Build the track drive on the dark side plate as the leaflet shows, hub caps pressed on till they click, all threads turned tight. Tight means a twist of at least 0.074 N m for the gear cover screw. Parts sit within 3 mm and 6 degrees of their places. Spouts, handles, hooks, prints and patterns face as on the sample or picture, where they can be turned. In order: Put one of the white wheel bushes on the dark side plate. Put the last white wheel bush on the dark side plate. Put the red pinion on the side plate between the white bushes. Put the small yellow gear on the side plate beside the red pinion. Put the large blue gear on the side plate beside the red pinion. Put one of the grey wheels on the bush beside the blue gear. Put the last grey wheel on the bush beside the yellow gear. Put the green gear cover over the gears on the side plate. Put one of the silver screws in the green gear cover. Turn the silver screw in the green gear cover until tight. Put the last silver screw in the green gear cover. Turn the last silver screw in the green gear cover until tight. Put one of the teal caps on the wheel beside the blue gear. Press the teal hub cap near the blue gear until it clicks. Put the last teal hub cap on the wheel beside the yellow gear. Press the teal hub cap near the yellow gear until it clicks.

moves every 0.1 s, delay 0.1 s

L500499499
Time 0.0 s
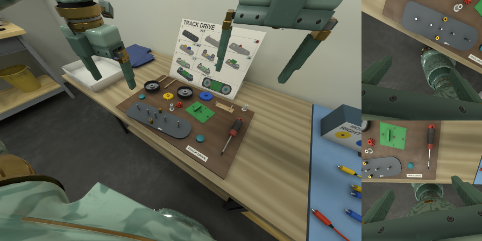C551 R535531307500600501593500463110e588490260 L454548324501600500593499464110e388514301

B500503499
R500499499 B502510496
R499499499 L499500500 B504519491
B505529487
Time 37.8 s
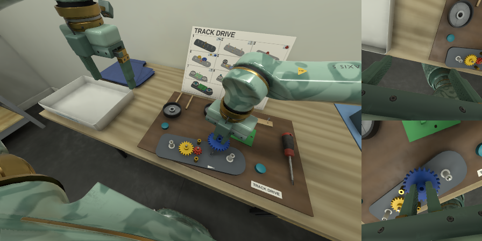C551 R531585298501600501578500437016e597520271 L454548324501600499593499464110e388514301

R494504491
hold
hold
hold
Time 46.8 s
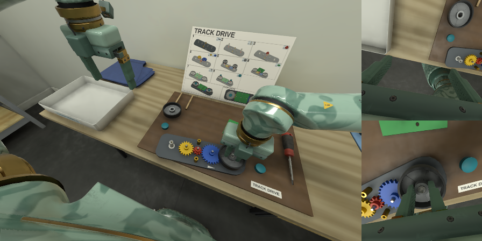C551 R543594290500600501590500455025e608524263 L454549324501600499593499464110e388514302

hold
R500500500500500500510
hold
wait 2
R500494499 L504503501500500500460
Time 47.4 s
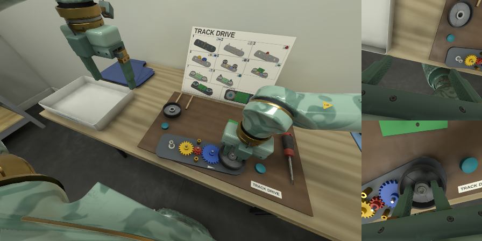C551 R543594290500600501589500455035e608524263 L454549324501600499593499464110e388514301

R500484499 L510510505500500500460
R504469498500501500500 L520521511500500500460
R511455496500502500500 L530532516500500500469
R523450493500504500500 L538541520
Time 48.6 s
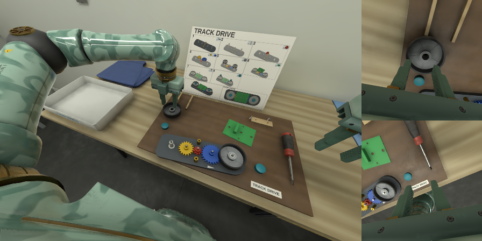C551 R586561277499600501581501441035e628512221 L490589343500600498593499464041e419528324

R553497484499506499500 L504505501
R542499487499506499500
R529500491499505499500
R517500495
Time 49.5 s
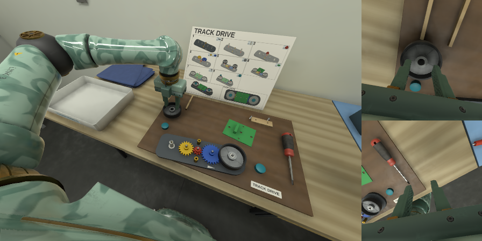C551 R609560270500600500575500434035e632519203 L491591344501600500593499464041e421530325

L499499500
hold
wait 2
L500503500
L500507500
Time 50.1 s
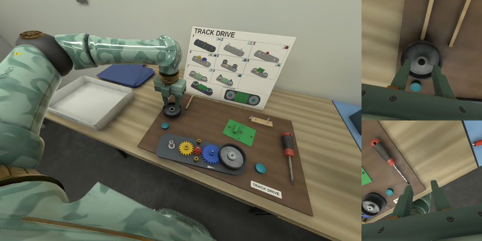C551 R609560270500600500575500434035e632519203 L491591344501600500593499464041e421530325

L500511499
L500512499
L500510499
L499506500
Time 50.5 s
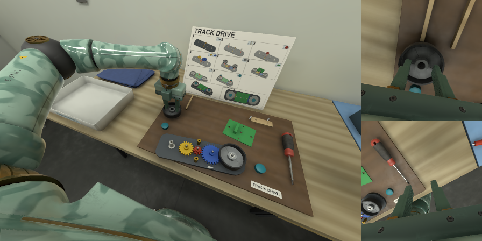C551 R609560270500600500575500434035e632519203 L491596344501600500593499464041e421533325

L499503500
hold
hold
L500499500500500500460
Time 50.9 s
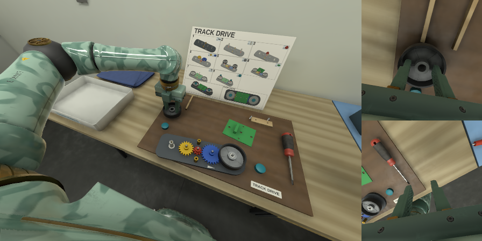C551 R609560270500600500575500434035e632519203 L491597344501600500593499464041e421534325

hold
hold
L500500499
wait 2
L500490498
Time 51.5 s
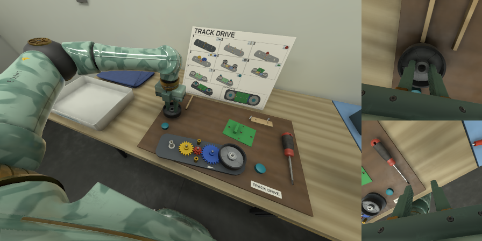C551 R609560270500600500575500434035e632519203 L491597344501600500593499464025e421534325

L500480495
L500467486
L500461473499501500500
L501466457
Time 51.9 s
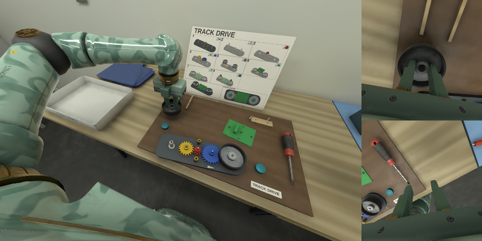C551 R609560270500600500575500434035e632519203 L491588340501600500593499464025e420529324

L502478444
L501490438
L501497438
L501503444499501500500
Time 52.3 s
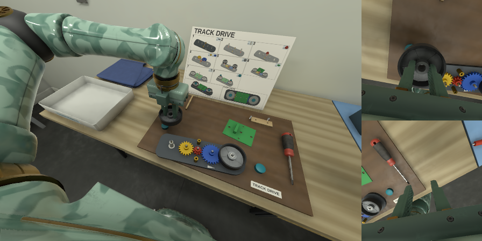C551 R609560270500600500575500434035e632519203 L492580318501600500593499464025e419521323

L501505454
L501507469
L500508482
L500506491
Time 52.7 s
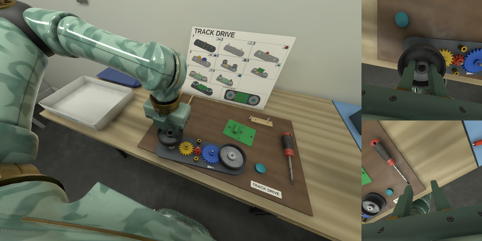C551 R609560270500600500575500434035e632519203 L492583302500600500593500463025e423518323

hold
hold
hold
L500504500
L500509500
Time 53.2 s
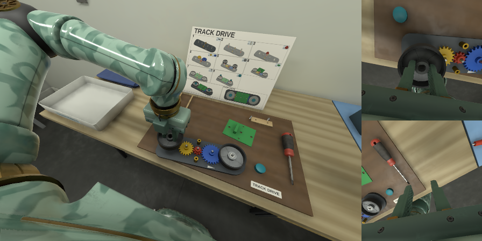C551 R609560270500600500575500434035e632519203 L492584300500600499593499463025e424518324

L500509500
L500506500
L500505499
L500506499
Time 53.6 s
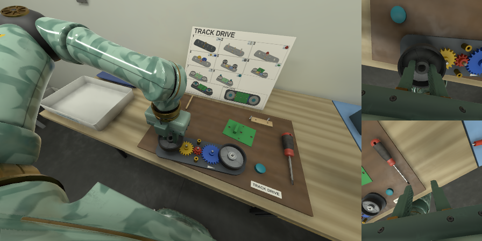C551 R609560270500600500575500434035e632519203 L492587301500600499593499463025e424521324

L499508500
L499510500
L500511499
L500510499
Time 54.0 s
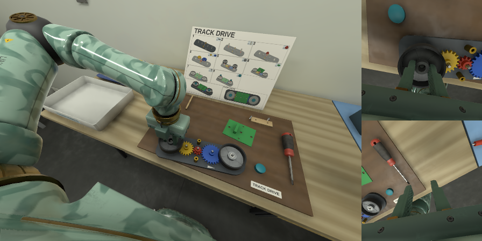C551 R609560270500600500575500434035e632519203 L492591301500600499593499463025e424523325

R500500500 L500508500
L500506500
L500506500500500500500
hold
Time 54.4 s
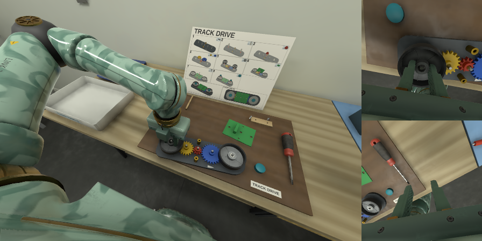C551 R609560271500600500575500434035e632519203 L492593301500600500593500463025e425524326

hold
hold
L499501499500500500510
hold
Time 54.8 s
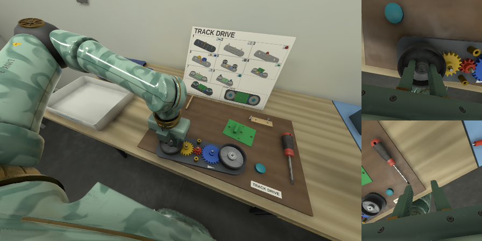C551 R609560270500600500575500434035e632519203 L492594301500600500593499463025e425525325

hold
L500499500
L500497500
L500489500e499496499
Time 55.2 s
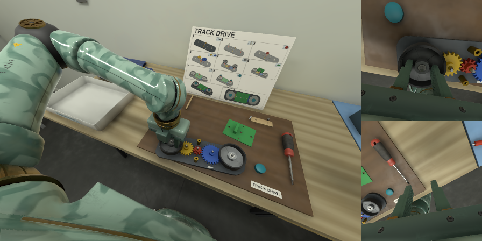C551 R609560270500600500575500434035e632519203 L492594300500600499593500463035e425525325

L501479500
L508468502500501500500
L518463505500502500490
L537473511500503500500
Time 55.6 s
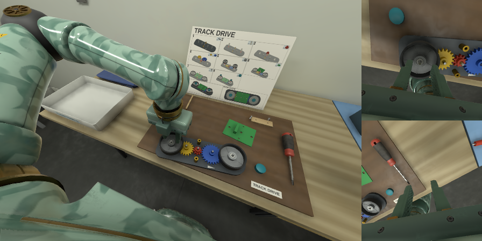C551 R609560270500600500575500434035e632519203 L494584301500600500592499462035e425520325

L554488516500504500500
L564497519500504500500
L565499520500504500500e559508501
L565501519500504499500
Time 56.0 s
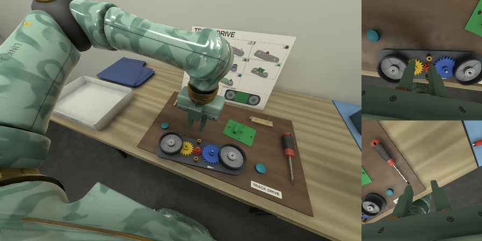C551 R609560270500600500575500434035e632519203 L516579308500600499590500457025e443516325

L565503519501504499500
L564507519501504499500
L561512518501505499500
L552519515501504499500
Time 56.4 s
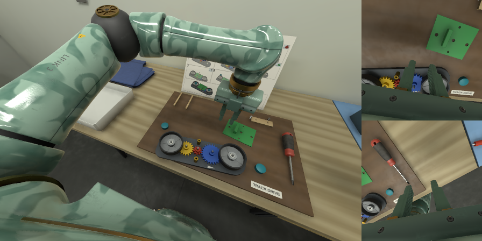C551 R609559270500600500575500434035e632519203 L543580315500600498588499452025e468520322

L539524512501504499500
L523523507501503499500
L510518504501503499500
L502511501
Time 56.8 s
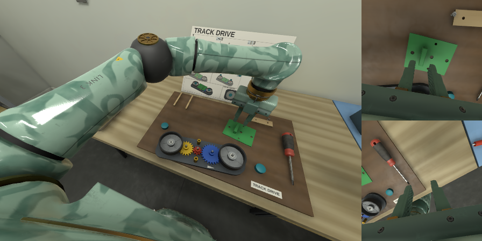C551 R609559270500600500575500434035e632519203 L557589319500600498585499447025e484529316

hold
L500501500
L500500500
hold
L500503500
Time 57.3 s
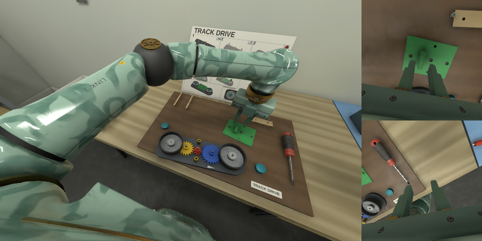C551 R609559270500600500575500434035e632519203 L557591319500600499584499446025e485531316

L500506499500500499500
L500510499
L499511500
L499513500
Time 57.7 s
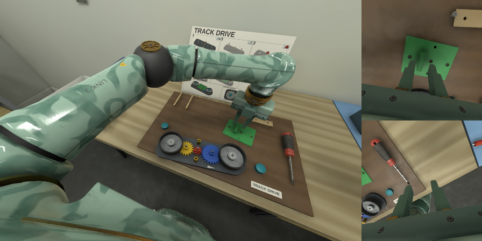C551 R609559270500600500575500434035e632519203 L558593319501600499584498446025e485533316

L500513499
L500510499
L500506500
hold
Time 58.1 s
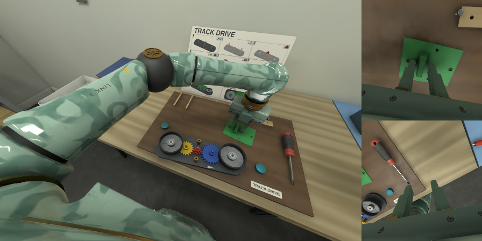C551 R609559270500600500575500434035e632519203 L558598319501600499584498446025e485536316

L500501499
hold
L499500499500500500475
L499499500
